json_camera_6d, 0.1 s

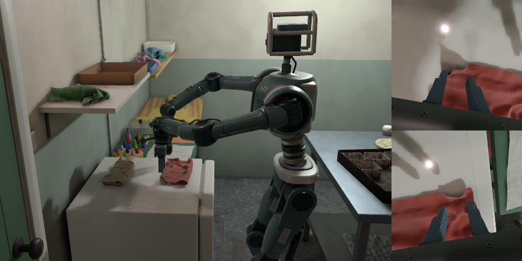R -133 102 1902, 0 95 31, 6 -31 95, 33. L -152 167 1712, -4 95 32, 9 -32 94, 33. Base. Camera 773, 0 -95 -32
{"right": {"position": [-0.133, 0.102, 1.902], "rotation": [-0.998, -0.017, 0.056, 0.059, -0.312, 0.948], "gripper": 0.033}, "left": {"position": [-0.152, 0.167, 1.712], "rotation": [-0.995, -0.064, 0.075, 0.091, -0.317, 0.944], "gripper": 0.033}, "base": [0.000, 0.000, 0.000]}

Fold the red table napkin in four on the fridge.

{"right": {"position": [-0.142, 0.122, 1.914], "rotation": [-0.999, -0.015, 0.048, 0.050, -0.311, 0.949], "gripper": 0.033}, "left": {"position": [-0.158, 0.187, 1.732], "rotation": [-0.996, -0.046, 0.081, 0.091, -0.320, 0.943], "gripper": 0.033}, "base": [0.000, 0.000, 0.000]}
